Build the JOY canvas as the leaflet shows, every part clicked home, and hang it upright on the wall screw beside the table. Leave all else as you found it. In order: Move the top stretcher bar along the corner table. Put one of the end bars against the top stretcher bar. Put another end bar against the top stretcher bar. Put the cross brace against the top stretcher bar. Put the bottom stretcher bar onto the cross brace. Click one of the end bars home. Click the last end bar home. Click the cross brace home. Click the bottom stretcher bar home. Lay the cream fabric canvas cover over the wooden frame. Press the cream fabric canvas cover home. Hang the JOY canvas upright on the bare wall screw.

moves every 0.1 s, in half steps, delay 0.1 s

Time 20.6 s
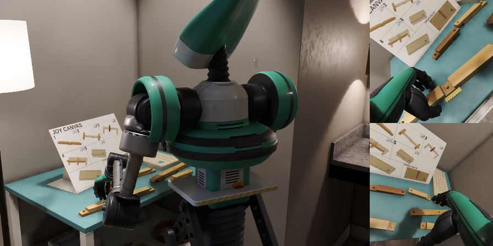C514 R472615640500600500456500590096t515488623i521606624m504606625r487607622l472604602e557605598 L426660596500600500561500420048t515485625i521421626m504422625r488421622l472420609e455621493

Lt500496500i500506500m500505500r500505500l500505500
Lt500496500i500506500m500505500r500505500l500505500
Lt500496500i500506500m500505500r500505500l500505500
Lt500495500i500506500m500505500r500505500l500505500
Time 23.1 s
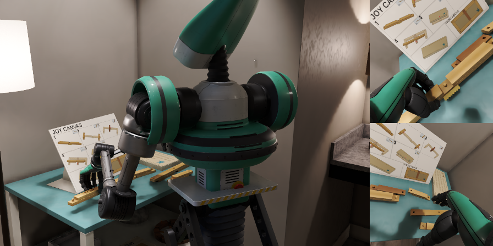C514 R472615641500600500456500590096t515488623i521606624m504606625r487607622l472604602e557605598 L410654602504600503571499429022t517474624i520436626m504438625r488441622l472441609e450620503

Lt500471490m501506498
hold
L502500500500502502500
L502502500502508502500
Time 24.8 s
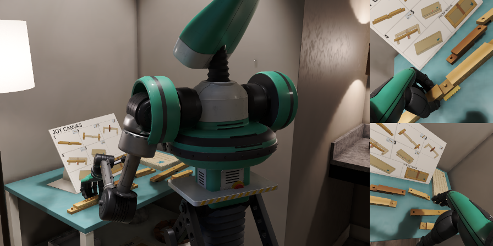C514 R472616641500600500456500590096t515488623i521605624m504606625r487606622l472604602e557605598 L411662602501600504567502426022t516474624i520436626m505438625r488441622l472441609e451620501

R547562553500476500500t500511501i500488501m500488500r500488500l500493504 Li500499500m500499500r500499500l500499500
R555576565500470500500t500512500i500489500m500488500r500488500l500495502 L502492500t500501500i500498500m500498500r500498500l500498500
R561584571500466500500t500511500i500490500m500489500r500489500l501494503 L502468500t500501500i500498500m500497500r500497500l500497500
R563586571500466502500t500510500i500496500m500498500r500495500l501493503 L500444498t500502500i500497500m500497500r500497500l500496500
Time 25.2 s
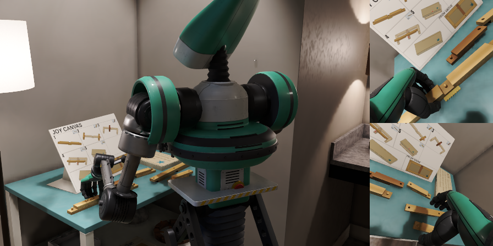C514 R479627650500600500442500582076t515501624i521591626m504592625r488593622l472596607e569606600 L411662602501600504567502426027t516477625i520434626m504436625r488439622l472440609e451620501

R559580567500468502500t500501500m500499500l500493502 L500434500t499506499i500492499m500492500r500488500l501490500
R551570559500472500500t500503500i500498500m500498500r500498500l500495501 L500442500t499510499i500488499m500487500r500488500l500485501
R541554547502478500500t501517499i500490500m500493500 L500466500t499513500i500485500m500484500r500485500l500480500
R531540536502484502500t500501500i500499500m500498500 Lt499508500m500488500r500488500l500485500
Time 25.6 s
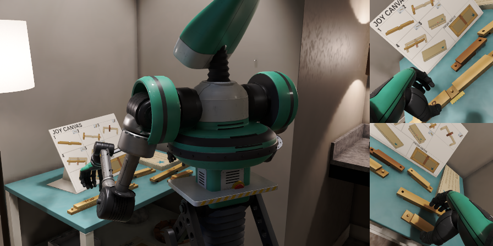C514 R492644665501600500424501565061t515510624i521585626m504586625r488586622l472587609e578605601 L411649602501600504567502426046t515485624i520423625m504425625r488427622l472426610e449620502

R516522518i500501500m500499500 L500498498t500504500i501495500r500490499l500491499
R506508506500498500500m500501500 Lr500495499
R500500500
hold
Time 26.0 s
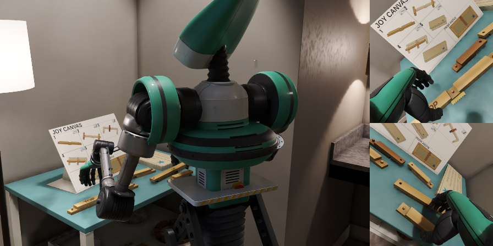C514 R495649669500600500421500561059t515510624i521584626m504584625r488585622l472587609e580604601 L411648602501600504567502426060t515491624i521416626m504416625r488415621l472413609e449620502

hold
hold
R496528498500498500500t500505500i500496500m500495500r500495500l500495500 L500500500
R494554498
R496562498t500505500i500496500m500495500r500495500l500496500
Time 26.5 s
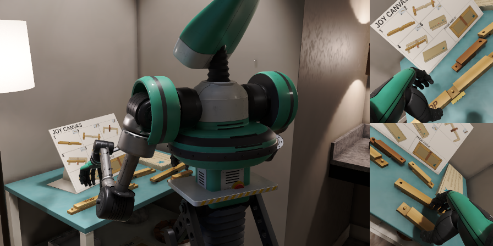C514 R494650669500600500420500561057t515511624i521583626m504583625r488584622l473585609e580604601 L411649602501600504567502426061t515491624i521416626m504416625r488415621l472413609e449620502

R498550500t500504500i500495500m500495500r500495500l500496500
R500534500t500504500i500495500m500495500r500495500l500496500
R500518498t500504500i500494500m500495500r500495500l500496500
Rt500504500i500494500m500495500r500495500l500496500
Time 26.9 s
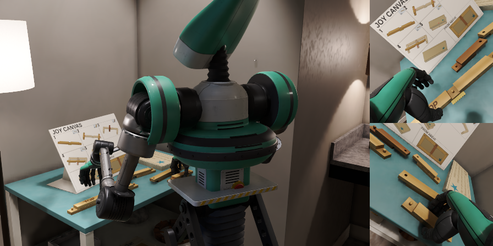C514 R493661668500600500420500560043t515517625i521576626m504575625r488576622l472578609e577606600 L411649602501600504567502426061t515491624i521416626m504416625r488415621l472413609e449620502

Rt500504500i500494500m500495500r500495500l500496500
Rt500504500i500494500m500495500r500495500l500496500
R502500502t500505500i500493500m500495500r500495500l500495500
Rt500505500i500493500m500495500r500495500l500495500
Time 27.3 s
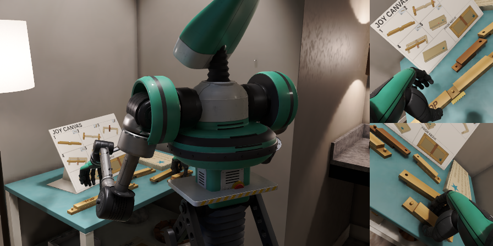C514 R493662668500600500420500560031t515522625i521568626m504569625r488570622l472573609e577606599 L411649602501600504567502426061t515491624i521416626m504416625r488415621l472413609e449620502

Rt500505500i500493500m500495500r500495500l500495500
Rt499500500i500498499m500495500r500495500l500495500
Ri500499499m500495500r500495500l500495500
Rt500503499i500497499m500499500r500494500l500494500
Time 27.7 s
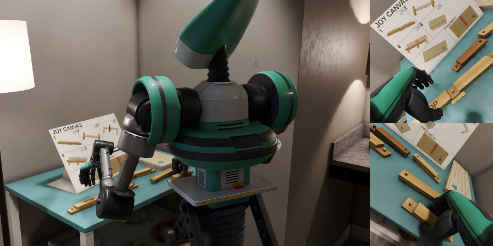C514 R494662668500600500420500560026t515523625i521564626m504563626r488563622l472566609e577606600 L411649602501600504567502426061t515491624i521416626m504416625r488415621l472413609e449620502

Rt501510498i500494499m500500499r500494500l500493500
Rt501516497i500491498m500499499r500498499
Rt501519495i499490497m500497498r500497499
hold
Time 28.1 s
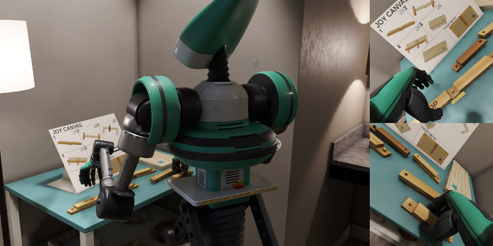C514 R494662669500600500420500560024t515524625i521563626m504563625r487560622l472559609e577606600 L411649602501600504567502426061t515491624i521416626m504416625r488415621l472413609e449620502

Rt501517496
R498494500m500496499
R498470498r501496498
R500444500
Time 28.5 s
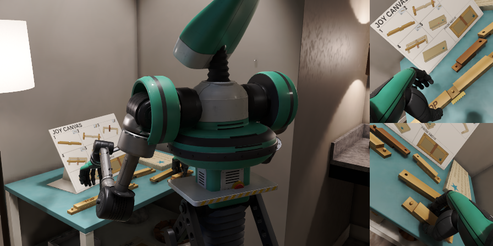C514 R494662668500600500420500560023t516525625i521563626m504562625r487560622l472559609e577606600 L411649602501600504567502426061t515491624i521416626m504416625r488415621l472413609e449620502

R500434500
R500442500t500517496m500497499r500498499
R500466500
R500486500
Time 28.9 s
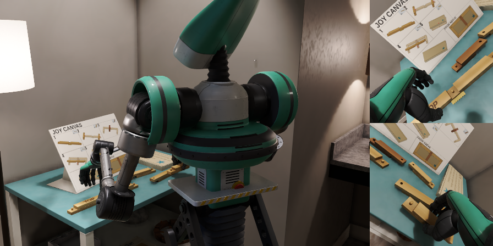C514 R494649668500600500420500560023t516525625i521563626m504562625r487559621l472559609e579604601 L411649602501600504567502426061t515491624i521416626m504416625r488415621l472413609e449620502

hold
hold
B500499501
B504493509
Rt499517496r500498499 B511483523
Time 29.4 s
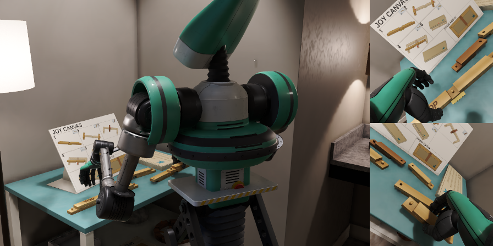C514 R494649668500600500420500560023t516525625i521563626m504562625r487560621l472559609e579604602 L411649602501600504567502426061t515491624i521416626m504416625r488415621l472413609e449620502

L502500504 B520471540
B527460555
B532453565
B535449571
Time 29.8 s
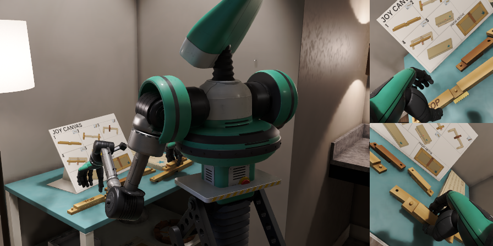C514 R485648675500600501414500552023t515525625i521563626m504562625r487560621l472559609e577604618 L409649600501600505574502433061t515491624i521416626m504416625r488415621l472413609e458620505

B536449572
B534452568
B529458559
B523467546
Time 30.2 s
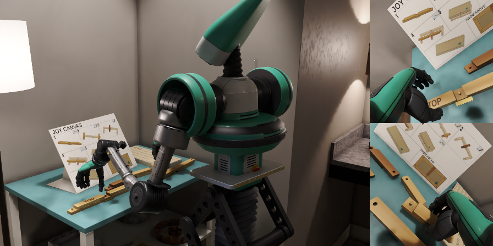C514 R467649687500600500406500534023t515525625i521563626m504562625r487560621l472559609e569604649 L408648599500600504586502449061t515491624i521416626m504416625r488415621l472413609e474620515

B514478530
B506490514
hold
hold
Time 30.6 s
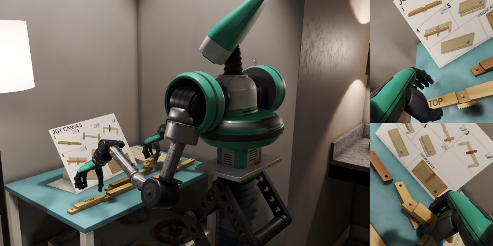C514 R458649692500600499403500524023t515525625i521563626m504562625r487560621l472559609e562604662 L407649599500600504590502457061t515491624i521416626m504416625r488415621l472413609e481620520

hold
hold
hold
hold
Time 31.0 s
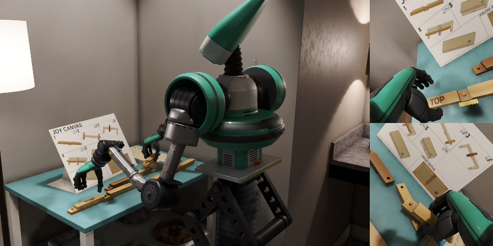C514 R457648690500600500403500524023t515525625i521563626m504562625r487560621l472559609e562604662 L407649597500600504590502457061t515491624i521416626m504416625r488415621l472413609e481620520

hold
R500498494500498500500t499517496
R500498480500488500500
R497500460500476500500
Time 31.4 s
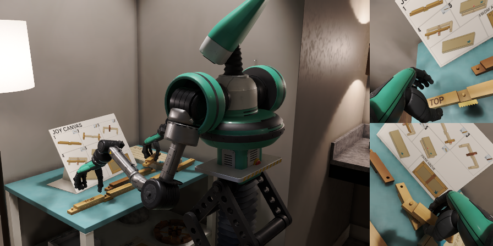C514 R458648690500600500403500524023t515525625i521563626m504562625r487560621l472559609e562604662 L407649597500600504590502457061t515491624i521416626m504416625r488415621l472413609e481620520

R495500436500462500500
R495500420500452500500
R495500410502446500500
R495500406500442500500
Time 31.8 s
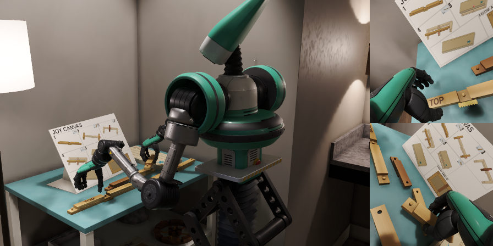C514 R457649679500600501400500500023t515525625i521563626m504562625r487560621l472559609e563604662 L407649598500600504590502457061t515491624i521416626m504416625r488415621l472413609e481620520

R494500404500442500500
R492498404500442500500
R492498404500442500500
R492498404498442500500
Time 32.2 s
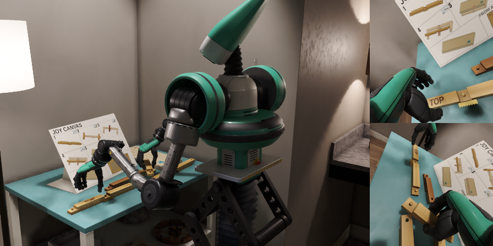C514 R456649659499600502408500460023t515525625i521563626m504562625r487560621l472559609e561605661 L407649598500600504590502457061t515491624i521416626m504416625r488415621l472413609e481620520

R495500406498442500500
R495500410500444500500
R495510420500452500500
R495522434498462500500
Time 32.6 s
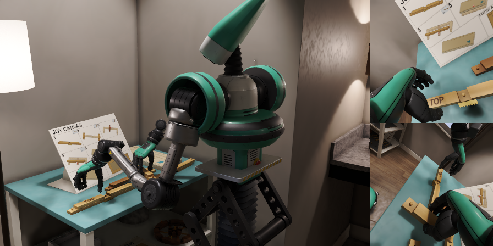C514 R455649640498600502432500427023t515525625i521563626m504562625r487560621l472559609e554604658 L407649598500600504590502457061t515491624i521416626m504416625r488415621l472413609e481620520

R497536460498476500500
R500540484
R502528498500498500500
hold
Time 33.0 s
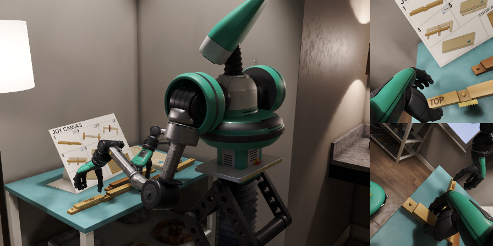C514 R454655631498600501447500415023t515525625i521563626m504562625r487560621l472559609e549605655 L407649597500600504590502457061t515491624i521416626m504416625r488415621l472413609e481620520

hold
hold
R500500500
R502500498500502498500
R504500492498504494500
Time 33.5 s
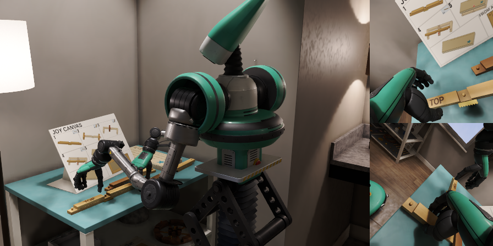C514 R455656631498600501447500415023t515525625i521563626m504562625r487560621l472559609e549605654 L407649597500600504590502457061t515491624i521416626m504416625r488415621l472413609e481620520

R504498488
R502498492498502496500
hold
hold
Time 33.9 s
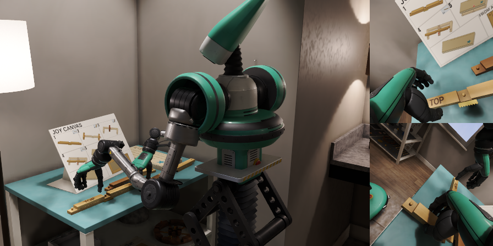C514 R455656629502600499446500416023t515525625i521563626m504562625r487560621l472559609e549606654 L407649597500600504590502457061t515491624i521416626m504416625r488415621l472413609e481620520

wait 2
R500506504500498500500
R500514506
R500516504
R500514500
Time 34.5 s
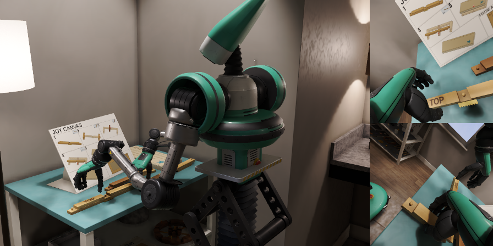C514 R455658630502600499446500416023t515525625i521563626m504562625r487560621l472559609e548606654 L407649597500600504590502457061t515491624i521416626m504416625r488415621l472413609e481620520

R500508500
R498504500
R496502500
R494502500
